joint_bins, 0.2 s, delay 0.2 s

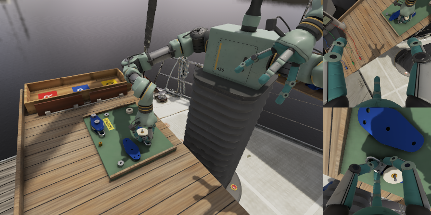R joints 64 36 -74 107 -145 109 -40, 475 -145 891, 5 9 -99, -32 -94 -10, 22, tips 0 -7 146, 22 12 146, -21 11 146. L joints 104 52 -46 141 -118 125 -63, 357 182 1256, 52 -28 -81, -39 -92 7, 142, tips 0 82 147, 71 -41 147, -71 -41 147. Torso joints 415. Base. Camera 870 279 1465, -62 -54 -57, -68 73 5

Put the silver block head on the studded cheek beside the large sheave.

133 129 128 131 130 132 128 58 128 122 128 131 130 128 125 130 128 128 128 128 128 128 128 128 255 128 128 128 128 128 128 128 128 128 128 128 128 128
